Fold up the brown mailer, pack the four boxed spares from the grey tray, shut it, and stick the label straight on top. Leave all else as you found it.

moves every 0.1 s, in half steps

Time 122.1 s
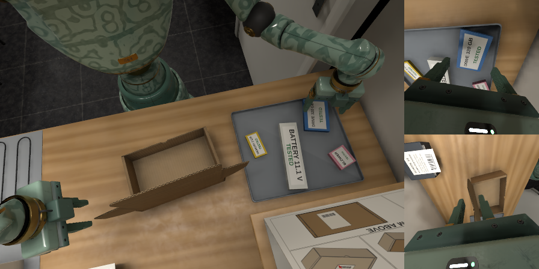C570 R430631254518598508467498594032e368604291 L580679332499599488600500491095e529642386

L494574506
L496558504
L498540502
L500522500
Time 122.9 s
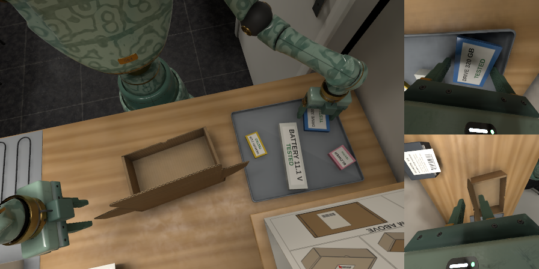C570 R430631254518598508467498594032e368604291 L580694332499599488600500492091e528645389

hold
hold
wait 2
L500458500
L498418500
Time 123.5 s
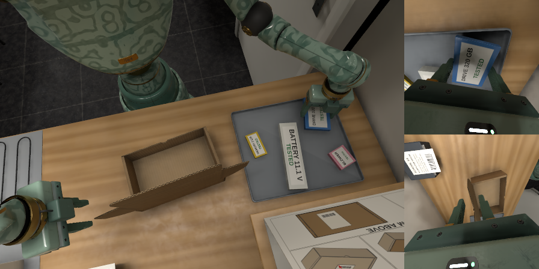C570 R431631254517598508467498594032e368604291 L580691332499599488600500492077e528645389

L492406497
L484418495500498500500
L467434485500496500500
L445456478502494500500
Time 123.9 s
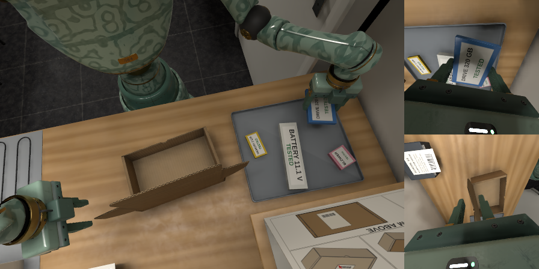C570 R431631254517598508467498594032e368604291 L576673331500599487600499493077e527644385

L424476470500492502500e484514499
L408488463500492502500e504508524
L401496462500492502500e514500531
L399500462500492502500e520492524
